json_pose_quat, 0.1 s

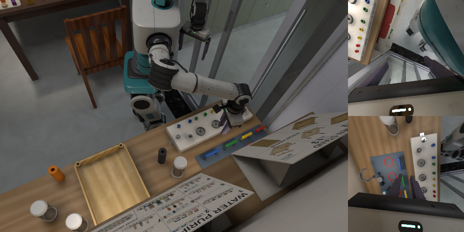R 325 -511 227, -1 0 -100, -11 99 0, 30. L 242 -38 228, 0 0 -100, -84 54 -1, 128. Base. Camera -20 -1011 1164, 12 52 -85, 99 -8 9
{"right": {"position": [0.325, -0.511, 0.227], "rotation": [0.003, 0.054, -0.999, 0.000], "gripper": 0.030}, "left": {"position": [0.242, -0.038, 0.228], "rotation": [0.001, -0.482, 0.876, -0.003], "gripper": 0.128}, "base": [0.000, 0.000, 0.000]}

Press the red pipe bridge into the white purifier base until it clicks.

{"right": {"position": [0.325, -0.512, 0.227], "rotation": [0.001, 0.054, -0.999, -0.001]}, "base": [0.005, 0.000, 0.101]}
